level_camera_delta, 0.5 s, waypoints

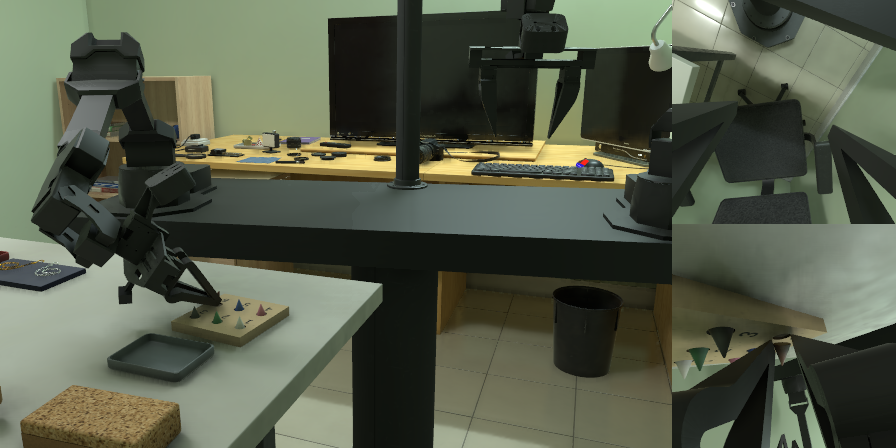R -158 273 714, 70 62 35, -44 0 90, 13. L 243 85 807, -2 100 6, 99 3 -17, 66. Camera 300, 0 25 97, 100 2 0

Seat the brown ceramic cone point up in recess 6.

R500500500500500500508 L500500500500500500500
